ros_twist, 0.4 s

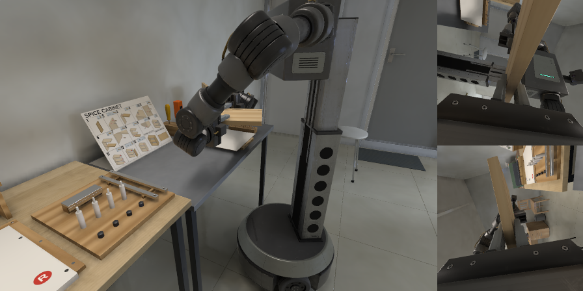R 364 177 1029, 52 86 1, 1 1 -100, 19. L 354 286 1029, -52 -85 0, 0 0 100, 16. Base. Camera 387 1071 1279, -1 -92 -40, -100 2 -3

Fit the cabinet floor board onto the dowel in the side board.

right_twist: {linear: {x: -0.001, y: -0.001, z: -0.001}, angular: {x: 0.00, y: 0.00, z: 0.00}}
right_gripper: {position: 0.000}
left_twist: {linear: {x: 0.000, y: 0.000, z: 0.000}, angular: {x: 0.00, y: 0.00, z: 0.00}}
left_gripper: {position: 0.000}
cmd_vel: {linear: {x: 0.000, y: 0.000}, angular: {z: 0.000}}
